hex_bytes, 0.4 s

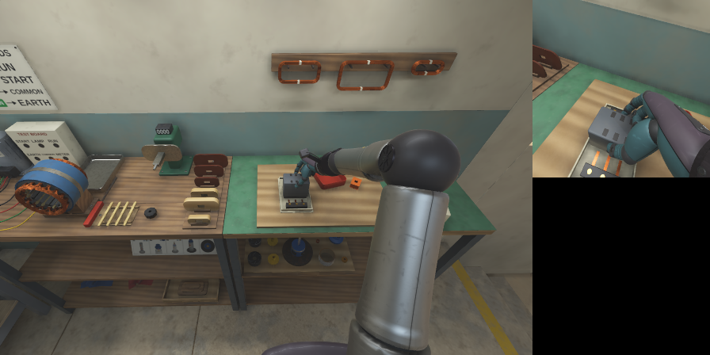R 115 629 650, -44 90 -1, -1 0 100, 32, tips 16 15 124, 14 79 125, 6 45 63, -10 43 56, -22 42 51. Camera 729, 0 69 72, 100 0 0

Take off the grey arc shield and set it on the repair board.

9307F4565800800800D257F27C28207F683E81D800800800800800800800800800
